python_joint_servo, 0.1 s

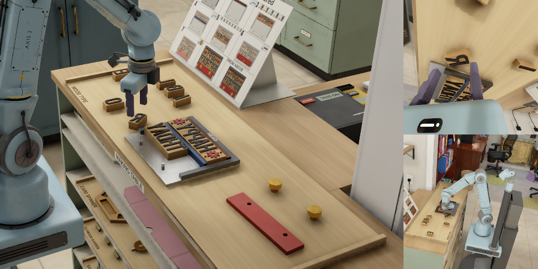R joints -24 10 -14 125 -11 52 45, 416 71 64, 0 0 -100, 78 63 0, 60. Torso joints 396. Camera -199 -1320 860, 43 75 -51, 88 -48 3
arm.servo_j([-0.416, 0.183, -0.242, 2.187, -0.184, 0.910, 0.791])
arm.gripper.move(0.060)
torso.move(0.396)

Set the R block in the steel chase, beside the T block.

arm.servo_j([-0.414, 0.188, -0.241, 2.189, -0.177, 0.901, 0.791])
